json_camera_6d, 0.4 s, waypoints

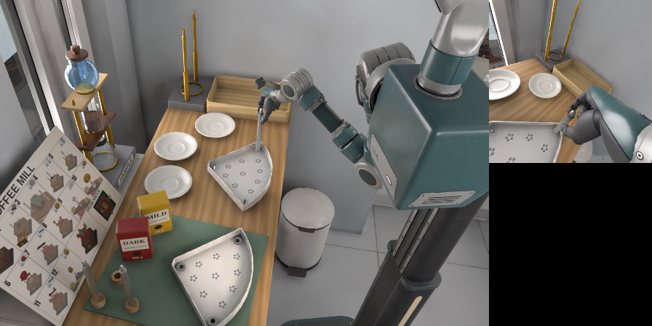R 55 -151 1373, -30 73 61, -21 -67 71, 12, tips 15 28 124, 15 66 125, 7 43 69, -10 40 62, -22 39 55. Base. Camera 993, 5 -73 -69
{"arm": {"position": [0.055, -0.151, 1.373], "rotation": [-0.933, -0.084, -0.351, -0.207, -0.673, 0.710], "gripper": 0.012, "thumb": [0.015, 0.028, 0.124], "index": [0.015, 0.066, 0.125], "middle": [0.007, 0.043, 0.069], "ring": [-0.010, 0.040, 0.062], "little": [-0.022, 0.039, 0.055]}, "base": [0.000, 0.000, 0.000]}

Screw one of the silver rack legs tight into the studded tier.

{"arm": {"position": [0.055, -0.156, 1.374], "rotation": [-0.433, 0.376, -0.819, -0.885, -0.349, 0.308], "gripper": 0.012, "thumb": [0.015, 0.028, 0.124], "index": [0.015, 0.066, 0.125], "middle": [0.006, 0.043, 0.073], "ring": [-0.010, 0.040, 0.065], "little": [-0.021, 0.038, 0.058]}, "base": [0.000, 0.000, 0.000]}
